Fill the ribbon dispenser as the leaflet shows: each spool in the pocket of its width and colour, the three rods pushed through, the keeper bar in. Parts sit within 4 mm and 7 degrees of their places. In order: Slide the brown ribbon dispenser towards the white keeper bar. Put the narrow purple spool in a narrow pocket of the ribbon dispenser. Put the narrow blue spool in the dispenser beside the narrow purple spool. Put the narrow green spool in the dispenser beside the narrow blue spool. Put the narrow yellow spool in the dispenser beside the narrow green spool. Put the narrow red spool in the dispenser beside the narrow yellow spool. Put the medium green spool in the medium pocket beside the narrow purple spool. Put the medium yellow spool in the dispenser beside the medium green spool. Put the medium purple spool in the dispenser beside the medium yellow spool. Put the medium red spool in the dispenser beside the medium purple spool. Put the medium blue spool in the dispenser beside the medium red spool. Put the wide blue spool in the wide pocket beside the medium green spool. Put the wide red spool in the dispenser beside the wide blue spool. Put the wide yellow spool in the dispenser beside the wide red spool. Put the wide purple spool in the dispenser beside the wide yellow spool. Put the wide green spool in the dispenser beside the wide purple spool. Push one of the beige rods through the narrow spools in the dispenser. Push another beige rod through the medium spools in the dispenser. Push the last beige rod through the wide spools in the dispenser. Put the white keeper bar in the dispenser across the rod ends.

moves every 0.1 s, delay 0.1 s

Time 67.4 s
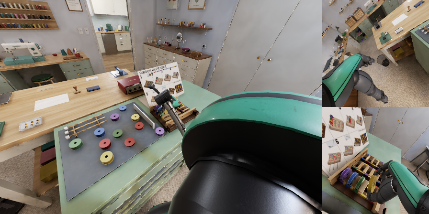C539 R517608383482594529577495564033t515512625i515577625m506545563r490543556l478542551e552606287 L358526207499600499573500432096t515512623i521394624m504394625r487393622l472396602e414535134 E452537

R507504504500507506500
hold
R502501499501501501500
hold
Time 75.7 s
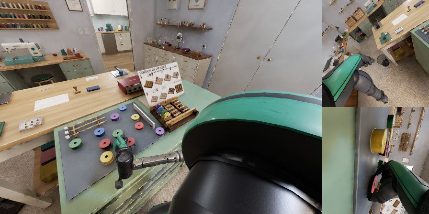C539 R461634336529561574407500536033t514513625i515579626m506543574r490540566l478539560e557598302 L358526207499600499573500432096t515512623i521394624m504394625r487393622l472396602e414535134 E452537

Rt501504499i501495499m500500498r500501499l501500498
Rt501509499i501491499m500500497r500500497l501500497
Rt501511499i501490499m500500497
Rt501513498i501488498m500500497r500500497l501500497
Rt500513498m500500497r500500497
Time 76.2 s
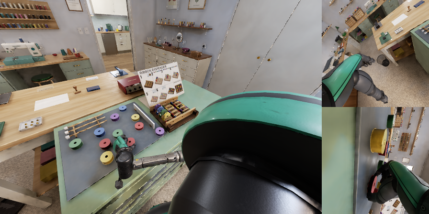C539 R461634336529561574407500536032t515513624i515578626m506543571r490540563l479539557e557598302 L358526207499600499573500432096t515512623i521394624m504394625r487393622l472396602e414535134 E452537

Ri501487498m500500497l501501497
Rm500500497r500500497
R501499499
R501490499t501513499m500500497r500501497l500500498
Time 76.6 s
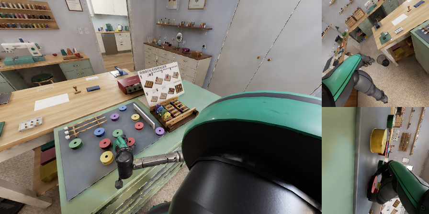C539 R461634336529561574407500536032t515513624i515578625m506543567r490540560l480540554e557598302 L358526207499600499573500432096t515512623i521394624m504394625r487393622l472396602e414535134 E452537

R502479500
R505467502500502501500m500500497l500500498e489496510
R509458505500505504500
R520454514499512510500m500501498r499501499l500501499
